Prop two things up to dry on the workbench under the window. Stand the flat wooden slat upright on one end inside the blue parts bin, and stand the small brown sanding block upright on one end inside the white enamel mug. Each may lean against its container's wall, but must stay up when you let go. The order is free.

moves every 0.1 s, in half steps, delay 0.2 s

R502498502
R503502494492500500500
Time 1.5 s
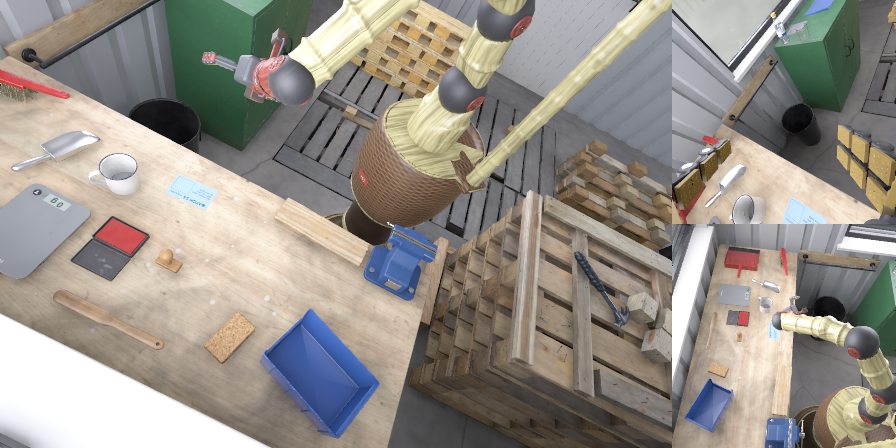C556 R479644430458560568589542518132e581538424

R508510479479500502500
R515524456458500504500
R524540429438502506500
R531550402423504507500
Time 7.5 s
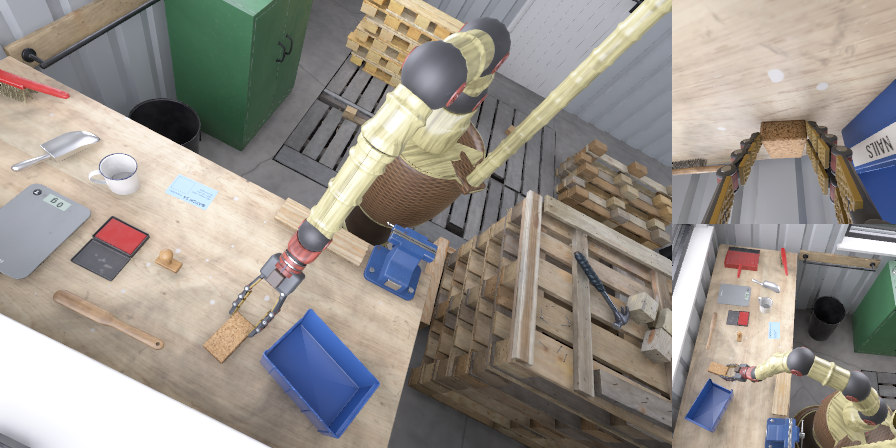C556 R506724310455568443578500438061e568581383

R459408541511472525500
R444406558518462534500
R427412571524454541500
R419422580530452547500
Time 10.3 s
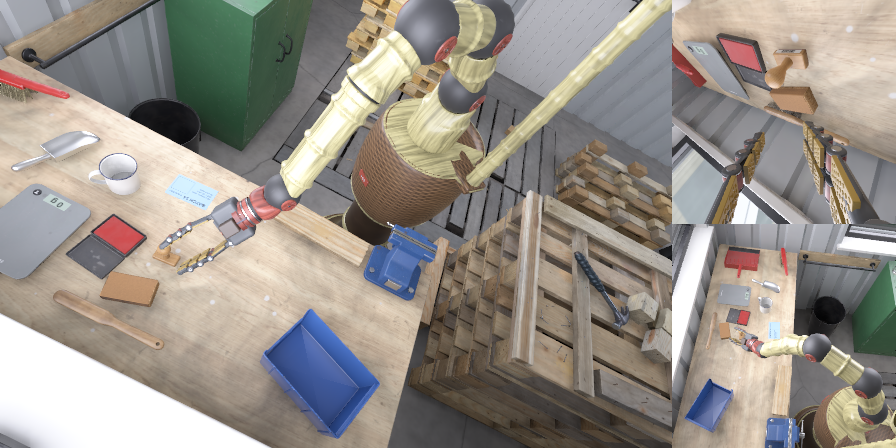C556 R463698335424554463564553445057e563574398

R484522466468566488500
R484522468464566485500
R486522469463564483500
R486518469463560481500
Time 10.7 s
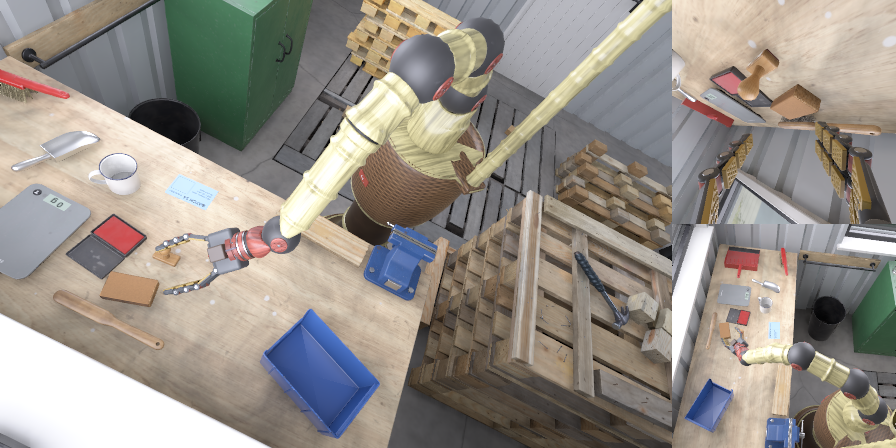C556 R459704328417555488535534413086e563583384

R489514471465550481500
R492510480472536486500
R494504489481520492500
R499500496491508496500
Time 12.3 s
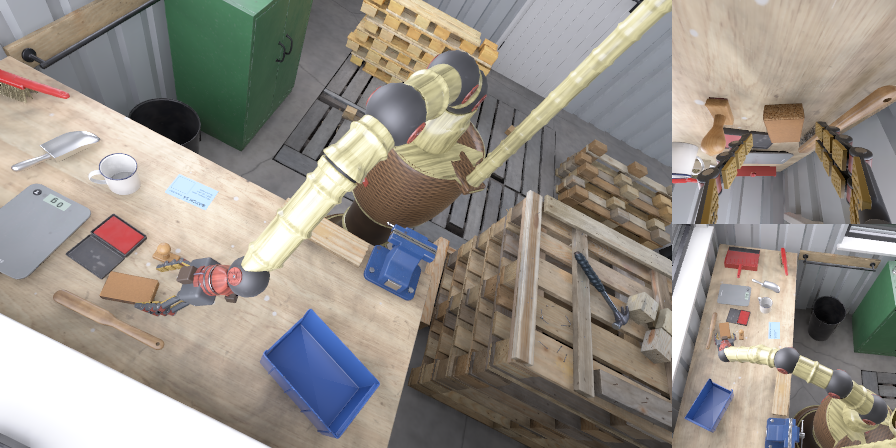C556 R452717322428568509489500401086e558600375

R495514503
R499502504
hold
hold
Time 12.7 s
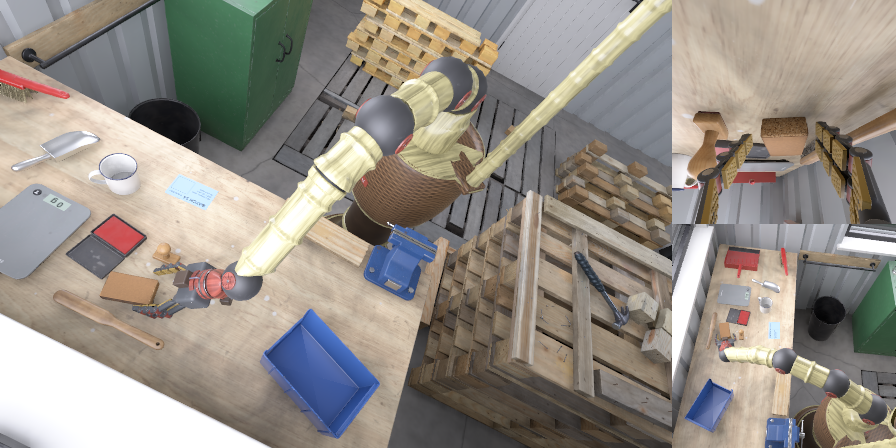C556 R449723322427568508489500401086e556606374

R502494502500500500464
hold
hold
R501496504
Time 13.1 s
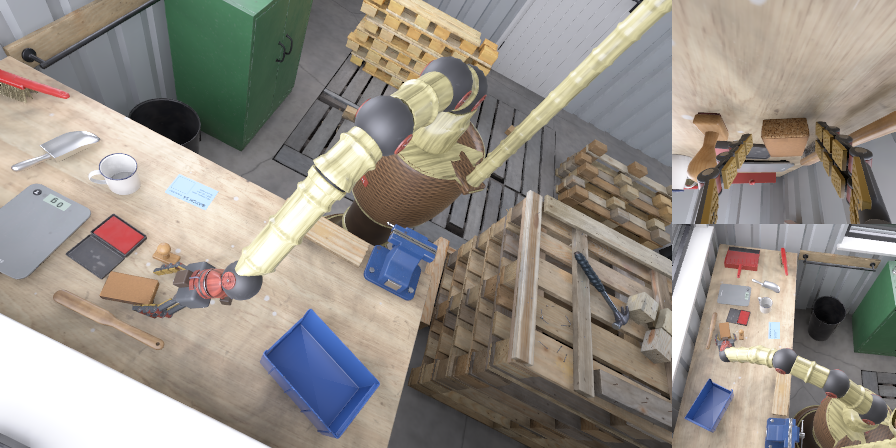C556 R449724322427568508489500401086e555606374

hold
hold
hold
hold
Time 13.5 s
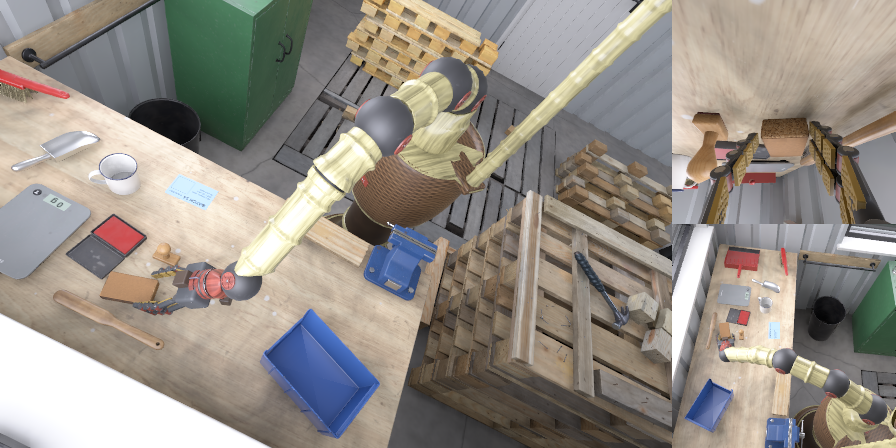C556 R449724322427568508489500401065e555606374

hold
hold
hold
hold
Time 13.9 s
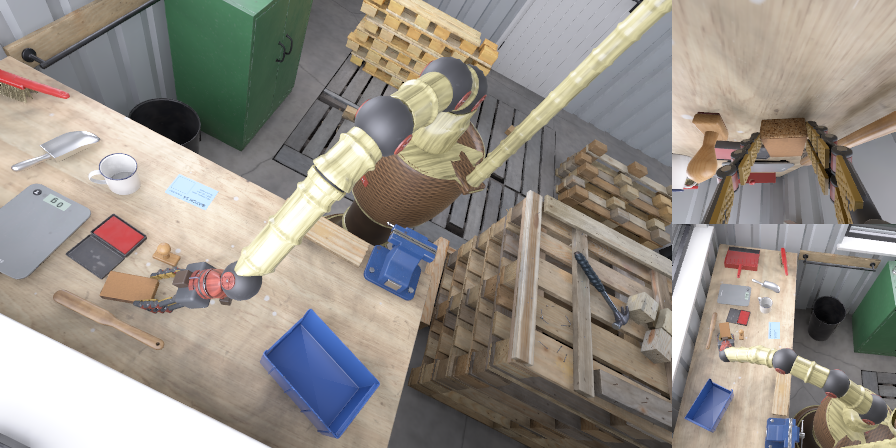C556 R449724322427568508489500401061e555606374

R503494505
hold
R503494505
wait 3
R501488504
R501478504
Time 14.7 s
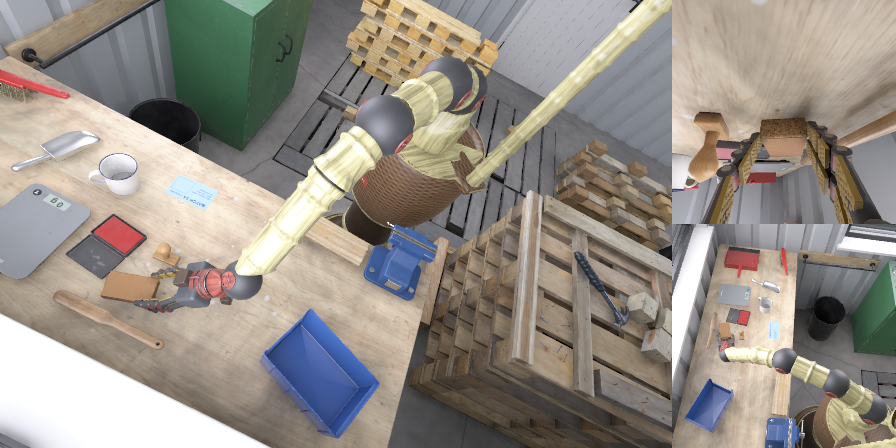C556 R450723322427568508489500401061e556606375

R501460504504494503500
R501446506511484508500
R498430510520472514500
R497422516529462516500
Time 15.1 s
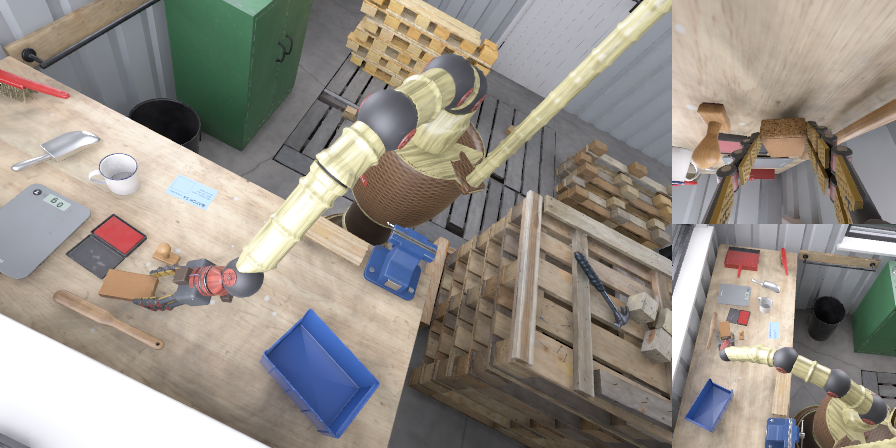C556 R449719322426567507492502400061e556603375

R492412521539450520500
R489406526546442523500
R487408534550438526500
R484410538550438526500
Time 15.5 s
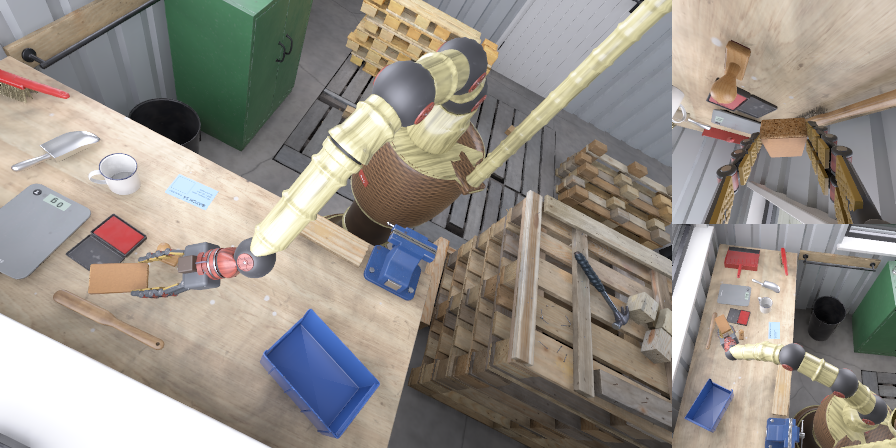C556 R448703325418557498520525405061e559590380

R479416547550440526500
R476420552550440526500
R474428560550442526500
R471432564548444526500
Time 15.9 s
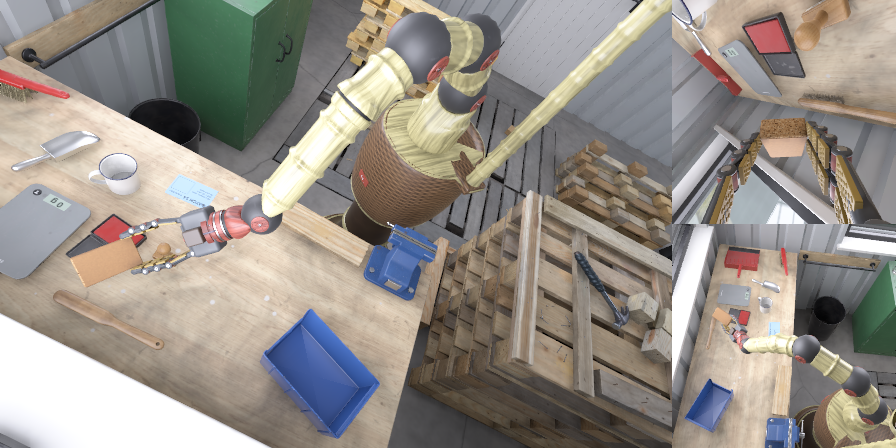C556 R445686332414546479548560436061e559576391

R468438569548446526500
R467446575550448526500
R466452579552448526500
R466460581554450527500
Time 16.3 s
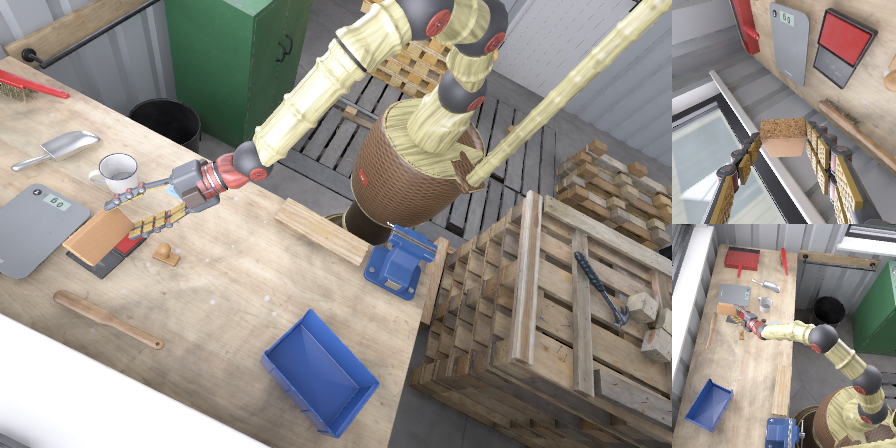C556 R439673345418542461552584482061e558567407

R463468584553450529500
R461474586555450529500
R460480588557452530500
R462486588561452530500
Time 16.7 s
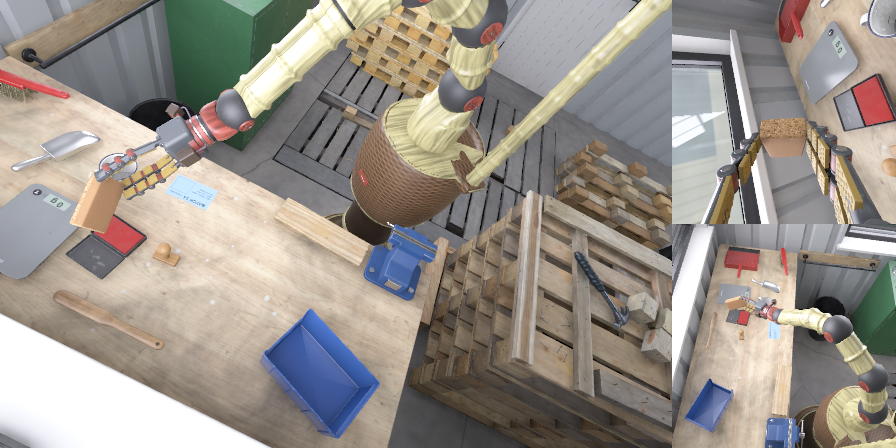C556 R432667361426545450533589531061e555561422

R465494587563452531500
R465500587566452529500
R465508585568452530500
R465516585568452528500
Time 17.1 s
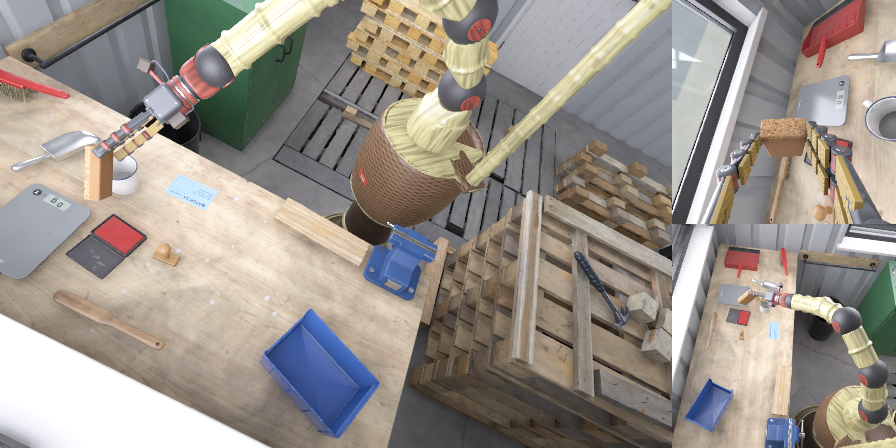C556 R424665379434553447498569572061e550559433

R469526577564454525500
R472532568561458522500
R482540549552464516500
R489538535540472512500
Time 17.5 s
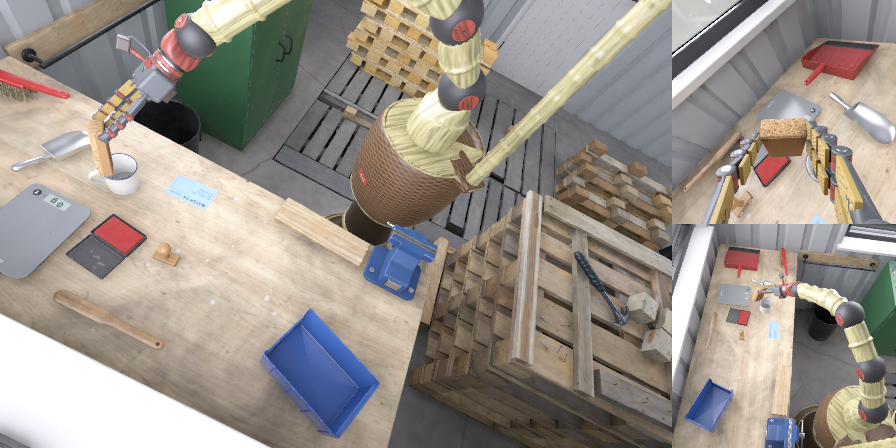C556 R417670396441566454461527588061e544561439

R499532518527482507500
R503520507516490503500
R504508501506496501500
hold
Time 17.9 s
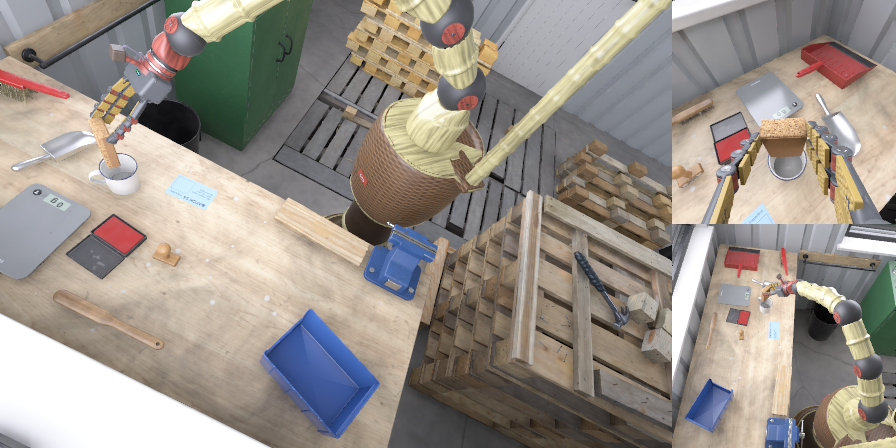C556 R414678402444573461444501583061e540565441

hold
hold
hold
hold
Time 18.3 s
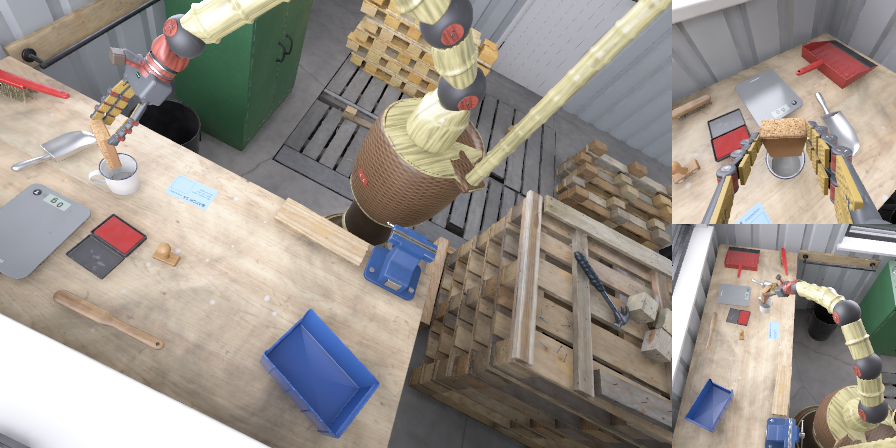C556 R414678402444573461444500583061e539566440

R507498497
R507498495
hold
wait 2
R507506505
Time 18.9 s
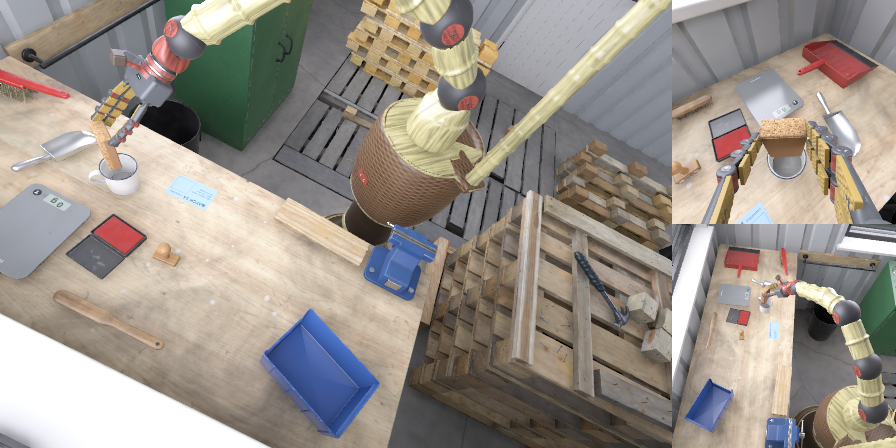C556 R415679401444573461444500583061e539566440

R513518509
R515536509
R511546506
R507556503
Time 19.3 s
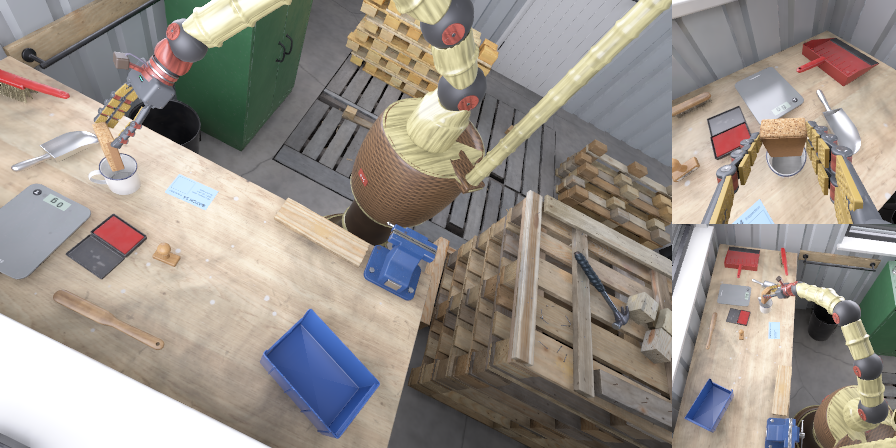C556 R416682402444573461444500583061e539566440

R504556503
R504550501
R506546501
R506540501
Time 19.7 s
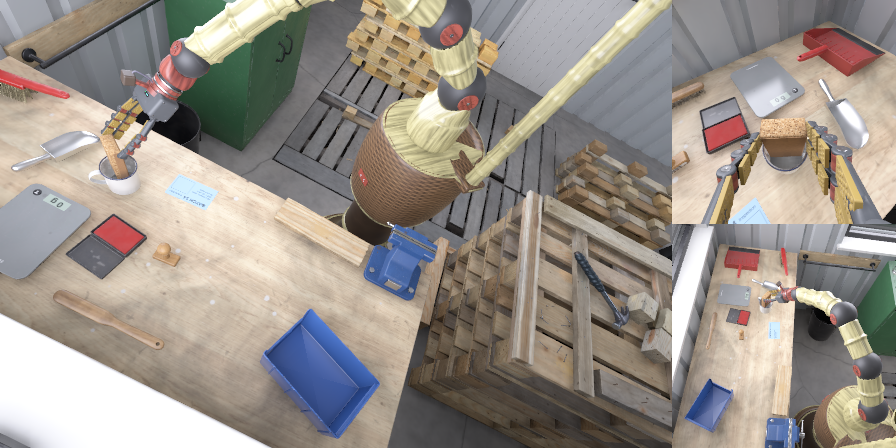C556 R416693403444573461443501582061e537573440

R504534501
R502520500
R504510499
hold
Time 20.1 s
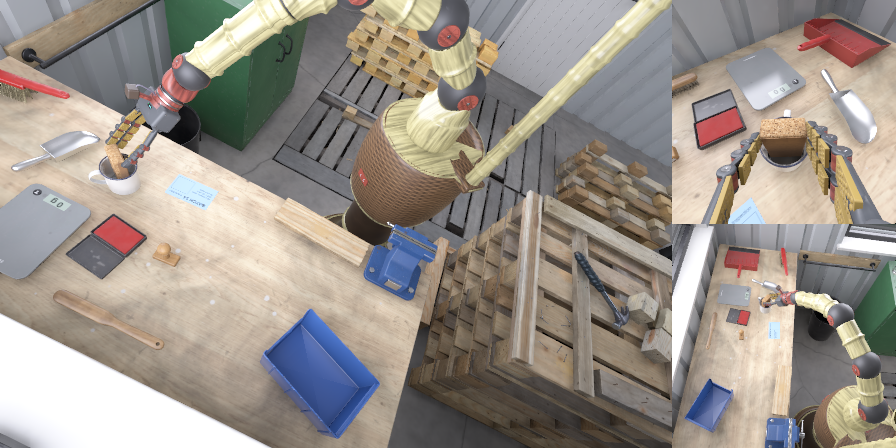C556 R416701403444573461443501582061e534579440

hold
R504496501
hold
hold
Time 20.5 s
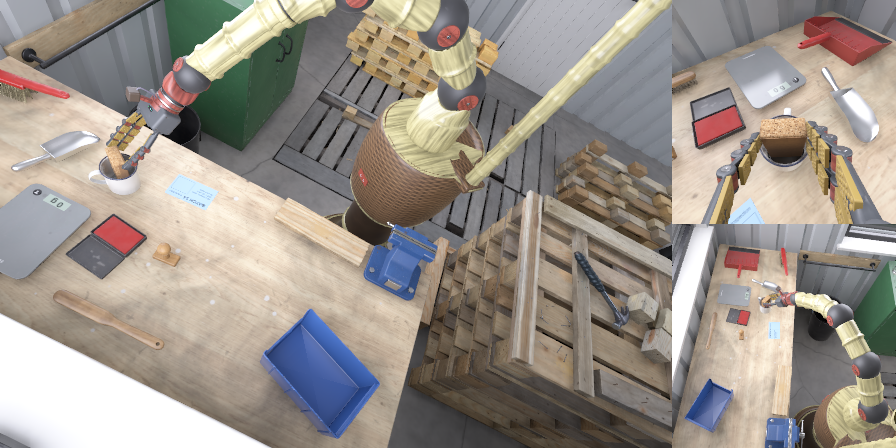C556 R417702403444573461444500583061e534580440

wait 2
R504500501
R504504501
R504508501
R504508499
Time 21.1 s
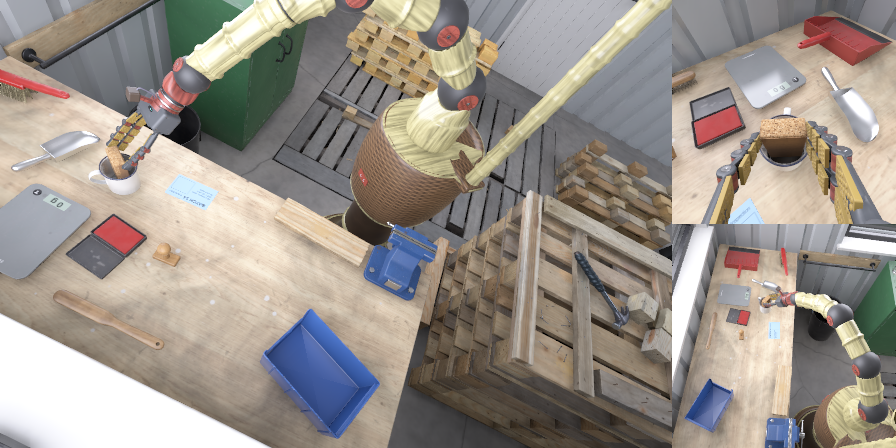C556 R416703403444573461443500582061e534581440

R504508499
R504508499
R504496501
hold
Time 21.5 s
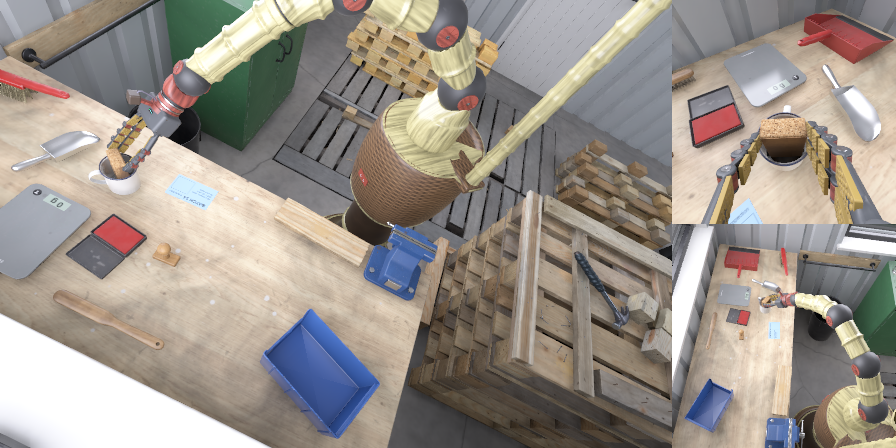C556 R416705403444573461443501582061e533582440

hold
hold
hold
hold
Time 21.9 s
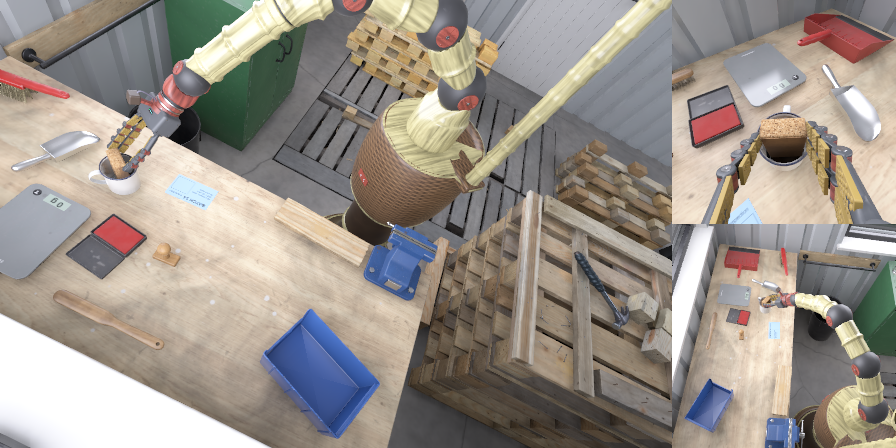C556 R416705403444573461443501582061e533582440

R504496499500500500525
hold
hold
hold
hold
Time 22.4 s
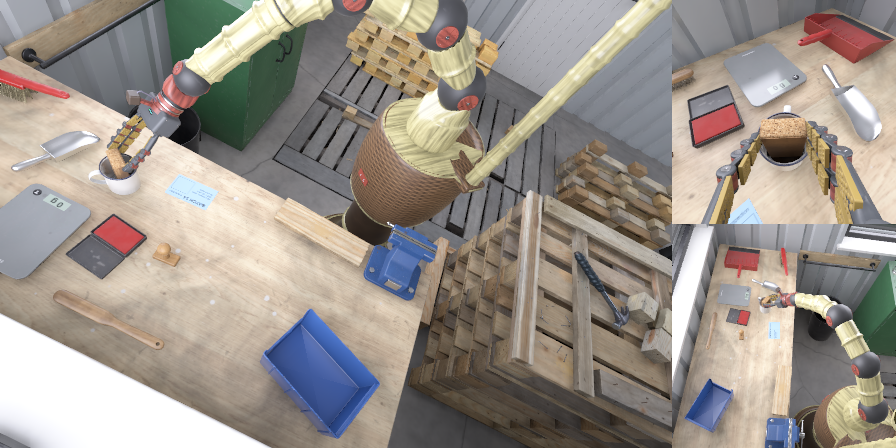C556 R416705403444573461444501583063e533582440

hold
R504498501
hold
hold
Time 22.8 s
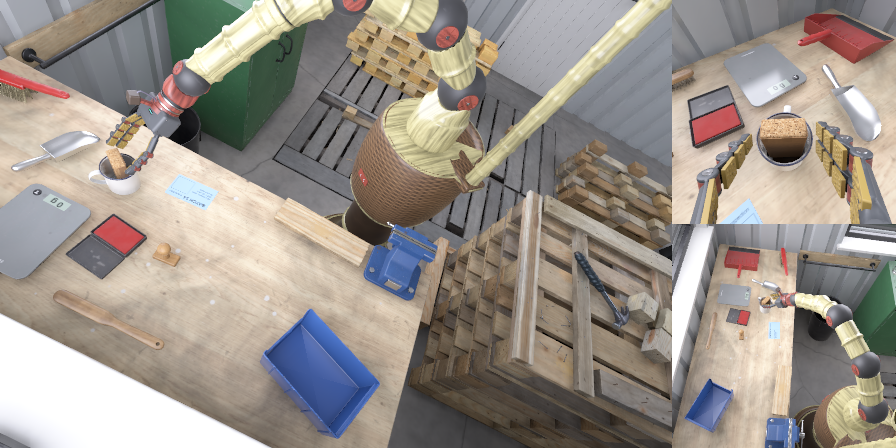C556 R416705403444573461444501583086e533582440

hold
R515484505
R532472512
R562456518498500498500
R590450518498502491500
